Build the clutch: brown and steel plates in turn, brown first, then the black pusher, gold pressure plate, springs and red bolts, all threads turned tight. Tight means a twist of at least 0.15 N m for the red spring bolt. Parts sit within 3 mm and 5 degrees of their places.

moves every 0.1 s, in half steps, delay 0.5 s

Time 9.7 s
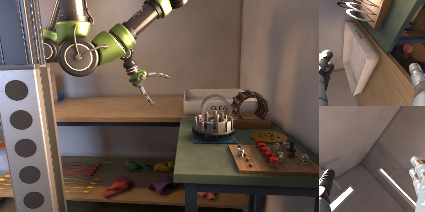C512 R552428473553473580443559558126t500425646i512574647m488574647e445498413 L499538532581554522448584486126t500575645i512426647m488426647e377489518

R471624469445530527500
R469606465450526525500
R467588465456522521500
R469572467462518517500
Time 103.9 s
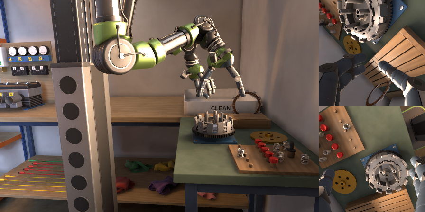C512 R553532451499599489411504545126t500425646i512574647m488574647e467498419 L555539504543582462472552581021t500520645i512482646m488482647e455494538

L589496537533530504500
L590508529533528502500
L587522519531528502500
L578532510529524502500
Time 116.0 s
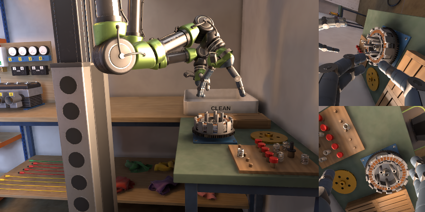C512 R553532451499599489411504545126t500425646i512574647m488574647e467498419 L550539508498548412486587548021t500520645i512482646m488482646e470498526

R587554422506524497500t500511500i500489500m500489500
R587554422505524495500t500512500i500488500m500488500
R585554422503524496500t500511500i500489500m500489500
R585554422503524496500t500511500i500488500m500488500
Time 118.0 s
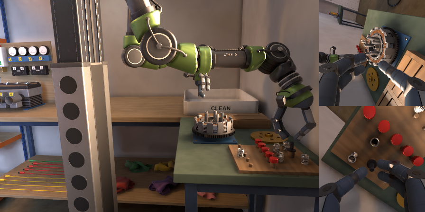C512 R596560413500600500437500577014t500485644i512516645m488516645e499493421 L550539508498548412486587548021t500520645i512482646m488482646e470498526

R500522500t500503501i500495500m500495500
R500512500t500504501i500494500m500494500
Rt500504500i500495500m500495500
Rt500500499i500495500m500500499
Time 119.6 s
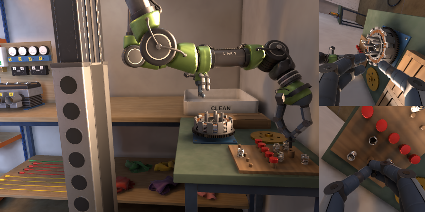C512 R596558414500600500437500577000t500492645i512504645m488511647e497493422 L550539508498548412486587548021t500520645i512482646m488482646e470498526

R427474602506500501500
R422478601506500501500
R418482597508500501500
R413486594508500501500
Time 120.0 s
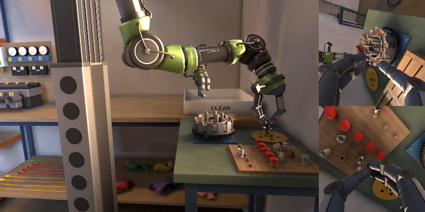C512 R584552432501600503437498578000t500492645i512504645m488511647e488496424 L550539508498548412486587548021t500520645i512482646m488482646e470498526

R412490586t500503499m500491496
R413496576506498503500
R427500558
R454500532
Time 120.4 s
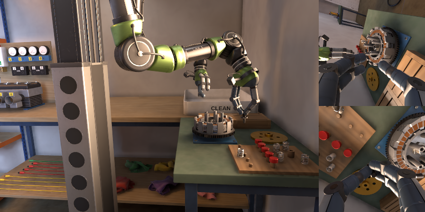C512 R571547450502600506437496578000t500492645i512504645m488511647e481497425 L550539508498548412486587548021t500520645i512482646m488482646e470498526

hold
hold
hold
R502508500499500508500
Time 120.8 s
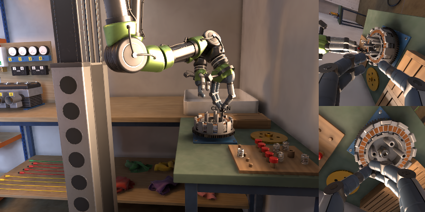C512 R556546466502600509437494577000t500491645i512504645m488511647e474498424 L550539508498548412486587548021t500520645i512482646m488482646e470498526

R504516501496500513500
R504520501496500513500
R502520502
R498522500
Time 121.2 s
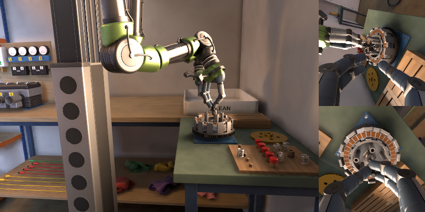C512 R551546470501599511437492577000t500491645i512504645m488511647e473498424 L550539508498548412486587548021t500520645i512482646m488482646e470498526

R496524499
R498524498
R498526498
R498520498
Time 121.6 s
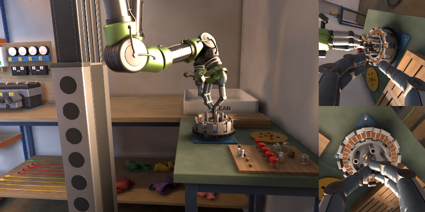C512 R551548470495599509437490577000t500491645i512504645m488511647e475498426 L550539508498548412486587548021t500520645i512482646m488482646e470498526

hold
hold
hold
R496512501t500501500m500496499
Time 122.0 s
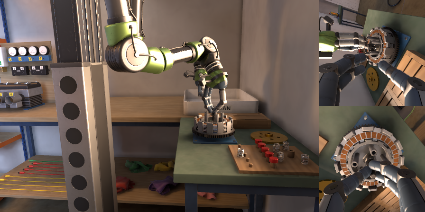C512 R551552471494599509437489577000t500491645i512504645m488510646e476498426 L550539508498548412486587548021t500520645i512482646m488482646e470498526

Rt500500501m500499500
R496510501t500498500i500502500m500501500
R496502499t500497500i500503500m500503500
R496480499t500495500i500505500m500504500
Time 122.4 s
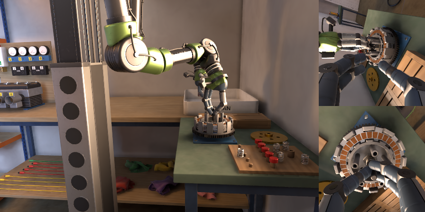C512 R552553470494599509437490577000t500492644i512504645m488510646e476498426 L550539508498548412486587548021t500520645i512482646m488482646e470498526

R500458498500498500500t500490501i500511501m500509500
R526458495500488498500t500482501i500519501m500516500
R551476489498476498500t500484501i500518501m500513500
R573494485498464496500i500513501
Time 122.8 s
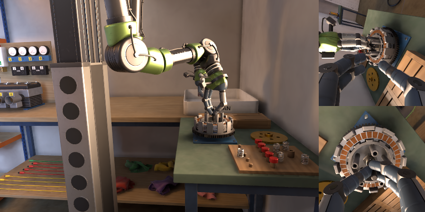C512 R552553470494599509437490577000t500492644i512504645m488511646e476498426 L550539508498548412486587548021t500520645i512482646m488482646e470498526

R581504483498458496500
R581508485499456494500
R575512486499454494500
R569516487499454494500i500501500
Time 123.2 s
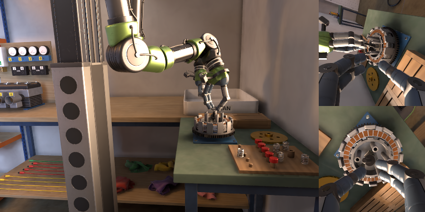C512 R554548470494599509434490575025t500478645i512518646m488523646e476498426 L550539508498548412486587548021t500520645i512482646m488482646e470498526

R565522488499454494500
R561526490499456494500
R559530490499456494500
R561534492499456492500
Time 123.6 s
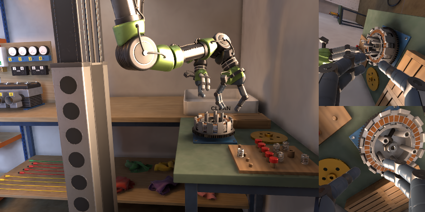C512 R568549468494600506418492556039t500471645i512527646m488528646e483497429 L550539508498548412486587548021t500520645i512482646m488482646e470498526

R565538491497456492500
R569544489497456494500
R573546488497456494500
R575548486499458494500
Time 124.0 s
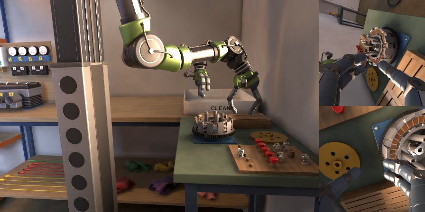C512 R578552466495600504406494534040t500471645i512528646m488528646e488495430 L550539508498548412486587548021t500520645i512482646m488482646e470498526

R571542487499464494500
R547528490499476496500
R522512495
hold
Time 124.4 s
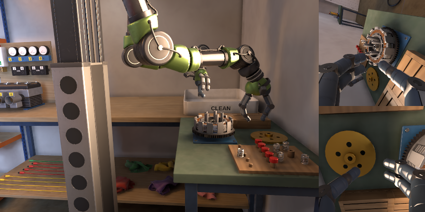C512 R592560464497600501400497505040t500471645i512528646m488528646e495493431 L550539508498548412486587548021t500520645i512482646m488482646e470498526

hold
hold
R500514498501500504500t500504500i500496500m500497500
R502530498499498506500i500495500m500496500
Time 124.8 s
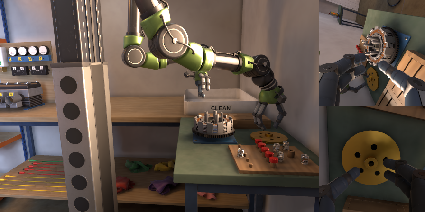C512 R603567462499600500401499485040t500471645i512528646m488528646e506489433 L550539508498548412486587548021t500520645i512482646m488482646e470498526

R502536498t500504500
R500532500t500504500i500495500m500496500
R498518500t500504500i500495500m500496500
Rt500504500i500495500m500496500
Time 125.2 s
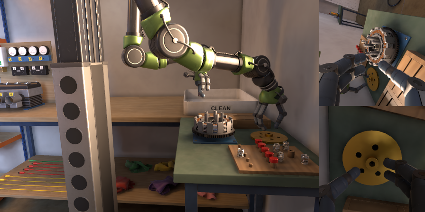C512 R603567462500600500401500484040t500471645i512528646m488528646e507489433 L550539508498548412486587548021t500520645i512482646m488482646e470498526

Rt500504500i500495500m500496500
Rt500504500i500501500m500496500
R498502498t500504500i500501500m500496500
R500506498t500499500m500496500
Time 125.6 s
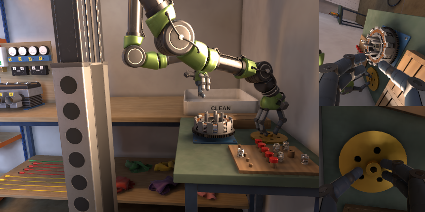C512 R604573462497600499401497483029t500476645i512522646m488523646e511486434 L550539508498548412486587548021t500520645i512482646m488482646e470498526

R498506498t500503499i500497499m500498499
R496504499500500502500t500510496i500490497m500492497
R496494499t500517493i500484495m500486495
R498480498t500519492i500484494m500484494
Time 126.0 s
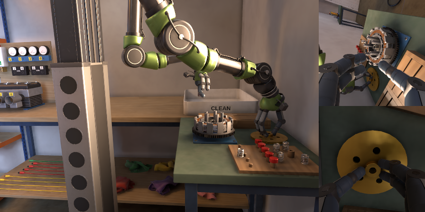C512 R604574462497600499401497483021t500481645i512519647m488519646e511486434 L550539508498548412486587548021t500520645i512482646m488482646e470498526

R498464498
R496450499500502500500
R474440501500512500500
R454428504500526500500
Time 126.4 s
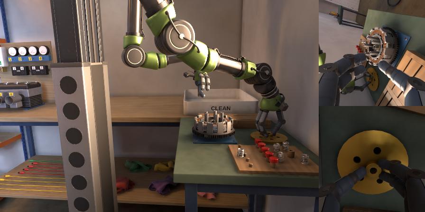C512 R604574462497600500401497483018t500483644i512518646m488518646e512486434 L550539508498548412486587548021t500520645i512482646m488482646e470498526

R435422509500538500500
R425422510500544500500
R421428510500546502500
R419436513500546502500
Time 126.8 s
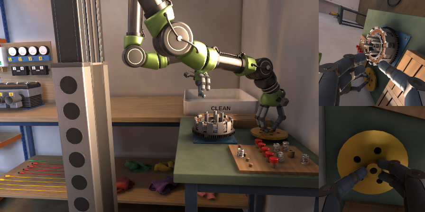C512 R603568462496600500401496484016t500484644i512517646m488517646e510487433 L550539508498548412486587548021t500520645i512482646m488482646e470498526

R419444513500546502500
R415454515500546502500
R413466515500546502500
R409476516500546502500
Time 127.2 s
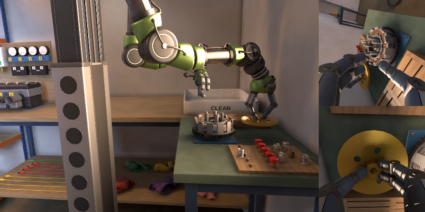C512 R593555464497600501400497506016t500484644i512517646m488517646e498492432 L550539508498548412486587548021t500520645i512482646m488482646e470498526

R405488516500546502500
R401498517500546502500
R403508515500544500500
R409512514498538500500
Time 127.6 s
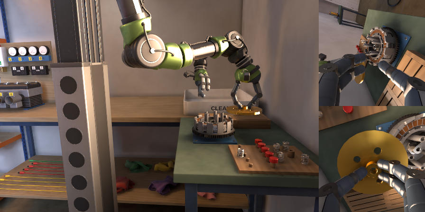C512 R579546466497600502406496533016t500484644i512517646m488517646e489495430 L550539508498548412486587548021t500520645i512482646m488482646e470498526

R437510508498526502500
hold
hold
hold
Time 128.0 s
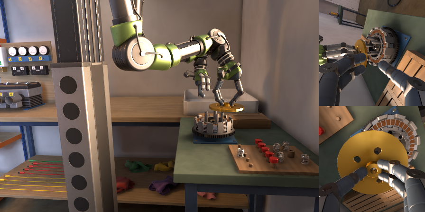C512 R562544469497600503419496558016t500484644i512517646m488517646e480497428 L550539508498548412486587548021t500520645i512482646m488482646e470498526

hold
R498500498
R496502501500498498500
R496508502498496498500
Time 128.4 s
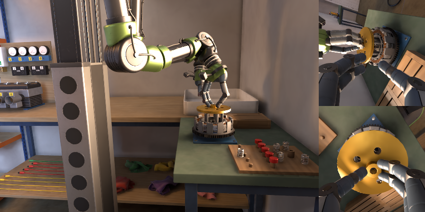C512 R552546471497600503428496569016t500484644i512517646m488517646e475498426 L550539508498548412486587548021t500520645i512482646m488482646e470498526

R496510502498496498500
R498512500
R498512500
R498512498
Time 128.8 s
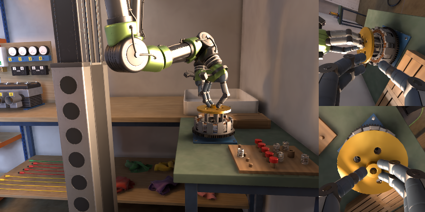C512 R552546471497600503428496569016t500484644i512517646m488517646e475498426 L550539508498548412486587548021t500520645i512482646m488482646e470498526

R498512500
R498512498
R498512500
R498512498
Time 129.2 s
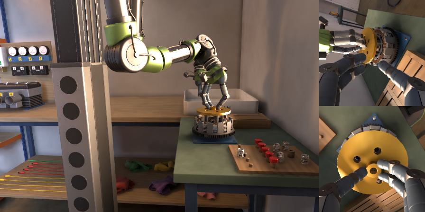C512 R552548471497600502427497568016t500484644i512517646m488517646e475498426 L550539508498548412486587548021t500520645i512482646m488482646e470498526

R498512498t500517493i500485494m500484493
R498512498
R498512500
R498512500
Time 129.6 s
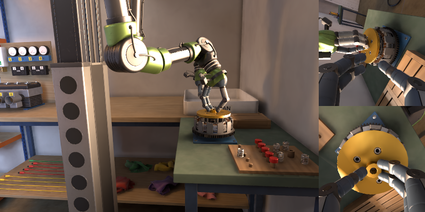C512 R552551471497600502427497568016t500484644i512517646m488517646e475498426 L550539508498548412486587548021t500520645i512482646m488482646e470498526

hold
R498502498
hold
hold
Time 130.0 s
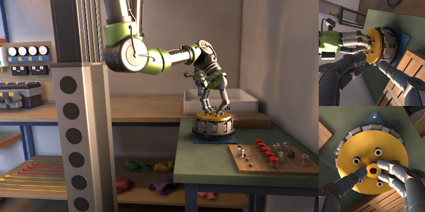C512 R552553471497600502427497568016t500484644i512517646m488517645e475498426 L550539508498548412486587548021t500520645i512482646m488482646e470498526

hold
Rt500514494i500487495m500487495
R498498500t500506498i500494498m500494498
R498494500t500499500i500501500m500501500
R498488500t500498500i500502500m500502500
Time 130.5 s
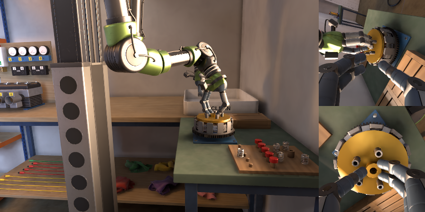C512 R552555471497600502427497568016t500484644i512517646m488517645e475498426 L550539508498548412486587548021t500520645i512482646m488482646e470498526

R498468500t500498500i500503500m500503500
R499452494t500497500i500503500m500503500
R502458467t500496500i500504500m500504500
R508474434t500496501m500503501
R512492404t500496501
R514502389500500498500m500502501
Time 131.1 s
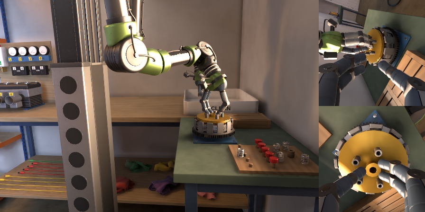C512 R552554471497600502427497568020t500481644i512519646m488519646e475498426 L550539508498548412486587548021t500520645i512482646m488482646e470498526

R515514383499502496500i500501500m500501500
R513526385498502496500
R514538389
R512546394498502498500
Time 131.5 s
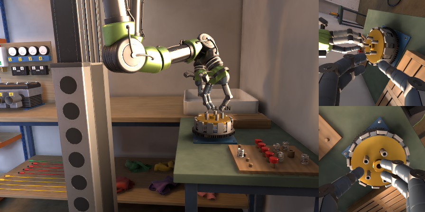C512 R553548467497600502427497568027t500478645i512522646m488522646e474498424 L550539508498548412486587548021t500520645i512482646m488482646e470498526

R515552395498502496500
R515554397
R514552403498502496500
R511544416498502498500
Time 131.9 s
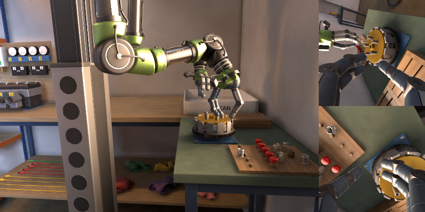C512 R556549447499600502427497569031t500475645i512524646m488524647e467498419 L550539508498548412486587548021t500520645i512482646m488482646e470498526

R507528445
R503512473
R499502494498500498500
hold
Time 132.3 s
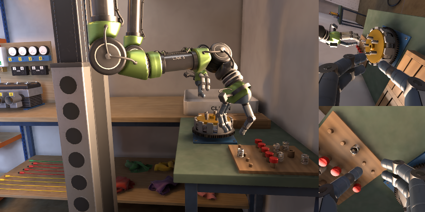C512 R559560426499600501428499569031t500475645i512524646m488524646e463498418 L550539508498548412486587548021t500520645i512482646m488482646e470498526

hold
R500512500t500504500i500497500m500496500
R500526498t500505500i500496500m500495500
R500534498
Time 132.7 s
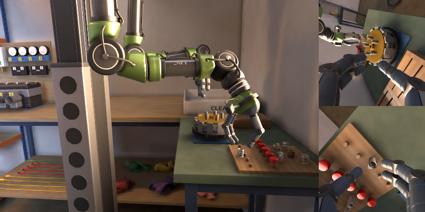C512 R561564417500600501428499570031t500475645i512524646m488524646e463498419 L550539508498548412486587548021t500520645i512482646m488482646e470498526

R500530498t500505500i500496500m500495500
R498518500t500505500i500496500m500495500
Rt500505500i500496500m500495500
Rt500505500i500496500m500495500
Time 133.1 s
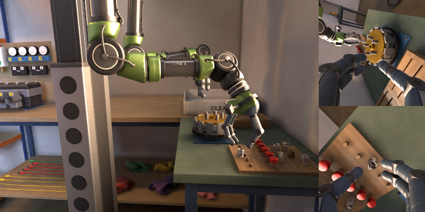C512 R561566417500600500428500570028t500477645i512523646m488522646e463498419 L550539508498548412486587548021t500520645i512482646m488482646e470498526

Rt500505500i500496500m500495500
Rt500505500i500496500m500495500
R498496500t500499500i500499501m500500499
R498482500t500504498i500498499m500497498
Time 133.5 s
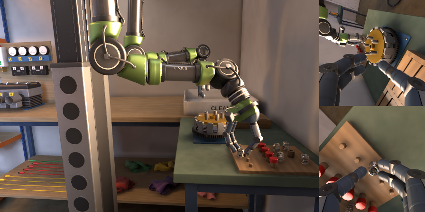C512 R561570417500600500428500570018t500482645i512519646m488517647e464498419 L550539508498548412486587548021t500520645i512482646m488482646e470498526

R499464504t500508497i500495498m500494498
R497450527t500511495i500493497m500492497
R497444553500502500500
R496438579500502502500t500509496i500492497m500492497
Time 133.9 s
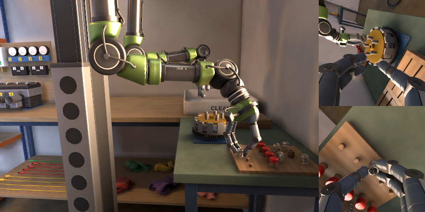C512 R561570417500600500428500570011t500486646i512515647m488513647e464498419 L550539508498548412486587548021t500520645i512482646m488482646e470498526

R498432593t500508497
R499430601502502502500
R497434603502502504500
R498440607504504503500
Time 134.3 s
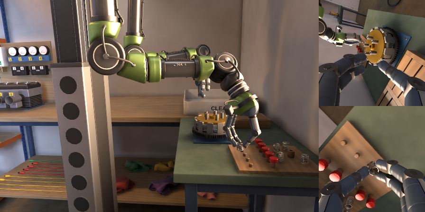C512 R561564419500600500428500570008t500488645i512515646m488513646e463498419 L550539508498548412486587548021t500520645i512482646m488482646e470498526

R498446609
R499460613
R499476613502502502500
R498498607t500507498i500493498m500493498
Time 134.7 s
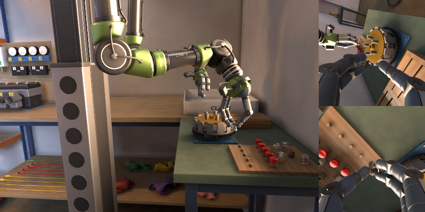C512 R561553435500600500429500571008t500488645i512515646m488513646e466498419 L550539508498548412486587548021t500520645i512482646m488482646e470498526

R496514593502504502500t500505498i500494498m500495498
R496516561502502502500
Rt500506498
R499502506
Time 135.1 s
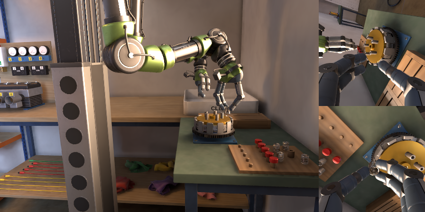C512 R561544455499600501431498572008t500488645i512515646m488513646e474498423 L550539508498548412486587548021t500520645i512482646m488482646e470498526

R498500498
hold
hold
hold
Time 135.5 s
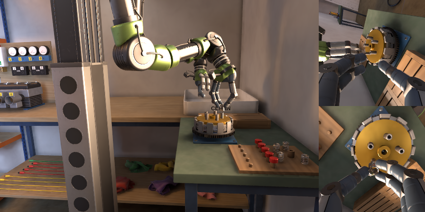C512 R560546470497600502432497573009t500487645i512515646m488512646e481497429 L550539508498548412486587548021t500520645i512482646m488482646e470498526

R498502498
R500506498
R500514498498500500500
R500522498
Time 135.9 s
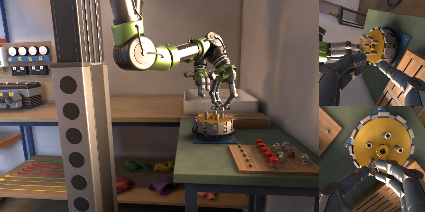C512 R560546470497600503432496573009t500487645i512515646m488512646e481497430 L550539508498548412486587548021t500520645i512482646m488482646e470498526

R498528498
R498530498
R498520500
hold
R498500500
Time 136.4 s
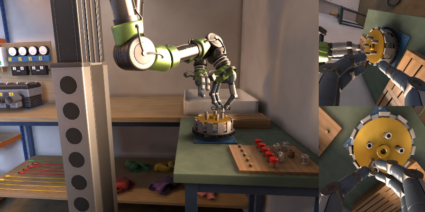C512 R561547470497600502432496573009t500487645i512515646m488512646e481497430 L550539508498548412486587548021t500520645i512482646m488482646e470498526

hold
hold
hold
R498500498t500505498i500495498m500497499
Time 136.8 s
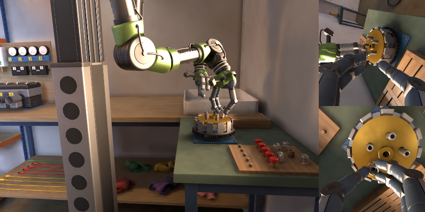C512 R561552470497600501432497573009t500487645i512515646m488512646e481497430 L550539508498548412486587548021t500520645i512482646m488482646e470498526

Rt500502500i500498500m500499500
R498496498t500499500i500501500m500501500
R498490498t500498500i500502500m500502500
R498476498t500497500i500503500m500503500
R501464496500502500500t500496500i500504500m500504500
R517466474502508502500t500490500i500509500m500509500
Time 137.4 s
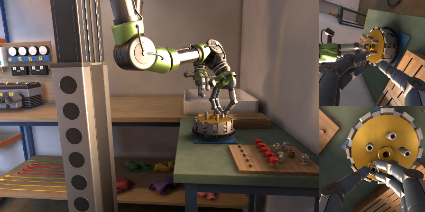C512 R561553470497600502432497573009t500487645i512515646m488513646e481497430 L550539508498548412486587548021t500520645i512482646m488482646e470498526

R535480447504516501500i500506500
R552500423504524501500
R561514409502530502500
R564526405500532500500
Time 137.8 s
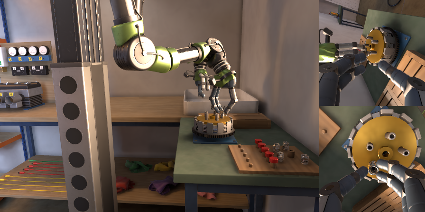C512 R561551470497600502432497573013t500485646i512517647m488515647e481497430 L550539508498548412486587548021t500520645i512482646m488482646e470498526

R563534407500530498500
R559542408498530496500
R559544410496528497500
R557546408494528497500
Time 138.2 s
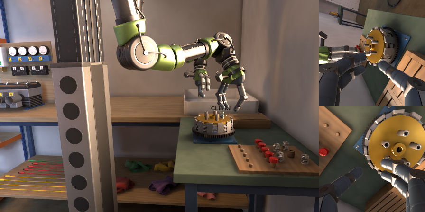C512 R567548461496600504439494579031t500476646i512524647m488523647e483497429 L550539508498548412486587548021t500520645i512482646m488482646e470498526

R559546410494526497500
R554542416494524497500
R547536427494520497500
R530522452
